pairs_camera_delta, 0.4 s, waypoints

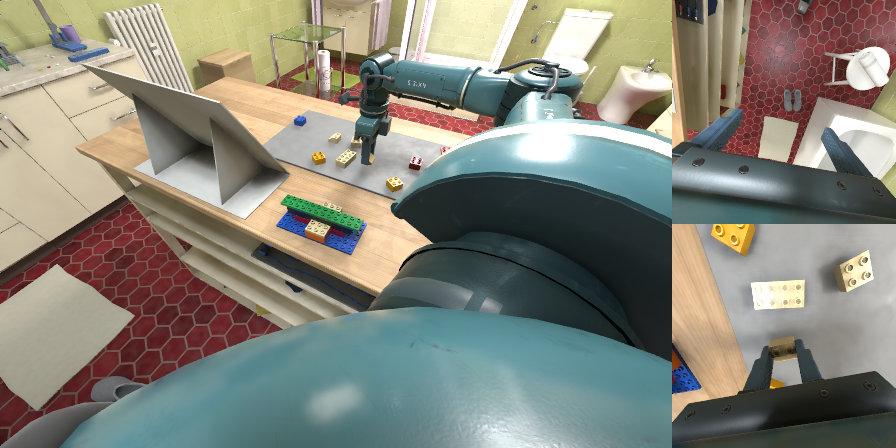R 87 -186 699, 0 65 76, 41 -69 60, 31. L -592 -8 197, 0 65 76, -46 67 -58, 110. Base. Head -48 49. Camera 462, 0 -65 -76

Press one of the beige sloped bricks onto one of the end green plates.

R: position x=-22 y=+21 z=-82 rotation rx=+0.0 ry=+0.3 rz=+0.4 grip=-31 | L: position x=+0 y=+0 z=+0 | base forward=+0 left=+0 turn_left=+0.0
